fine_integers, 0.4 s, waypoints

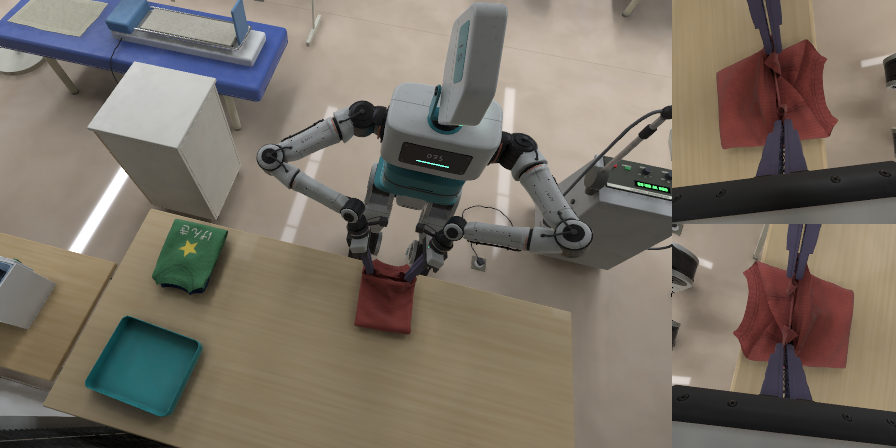R 407 -106 849, 32 36 -87, 93 6 37, 3. L 398 30 848, 38 -32 -87, -92 -7 -38, 3. Base. Camera 896 -133 2100, -45 -9 -89, -25 97 2
40670,-10611,84910,19997,22847,7889,340,39846,3026,84833,-21213,21179,-7847,315,0,0,0

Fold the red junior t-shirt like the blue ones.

38666,-10737,82335,20551,23179,7255,0,37882,2934,82287,-21843,21522,-7231,246,9,-1,0
